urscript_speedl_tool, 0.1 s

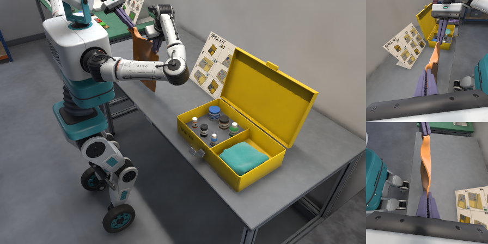R -141 688 1346, -23 87 44, 88 0 47, 3. L -277 643 1525, 65 67 -37, -50 0 -87, 4. Base. Camera 994, -1 65 76, 100 1 0

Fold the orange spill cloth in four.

speedl(in_tool([-0.012, -0.048, -0.063, 0.01, -0.45, -0.10]), a=5) # right
rq_move(251) # right
speedl(in_tool([-0.060, 0.032, 0.032, -0.48, 0.01, 0.43]), a=5) # left
rq_move(255) # left
set_base([0.000, 0.000, 0.00])
